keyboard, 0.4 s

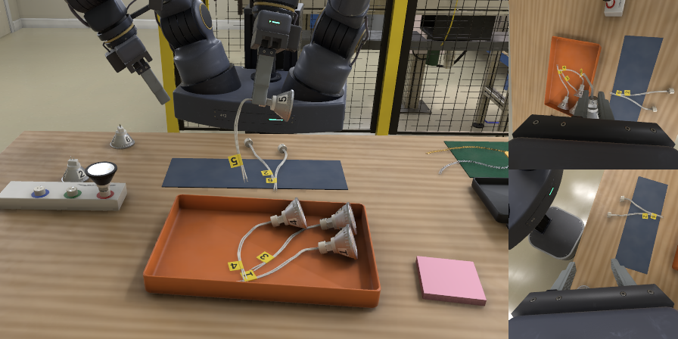R -186 333 922, 45 89 11, 35 -6 -93, 66. L 8 269 724, -16 93 -32, -6 32 95, 16. Camera 450, 0 48 88, 100 0 0

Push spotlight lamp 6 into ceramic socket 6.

R> a49 f23 k5 q4 j14 L> d21 f18 s91 k5 e4 l10 x16
